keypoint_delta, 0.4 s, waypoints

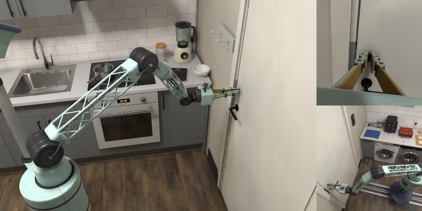R 465 1038 1524, 99 -1 13, 13 0 -99, 11. Base. Camera 2192, -3 60 80, 100 4 0

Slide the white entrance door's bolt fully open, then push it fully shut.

R498499516501502489499502511 B500500499
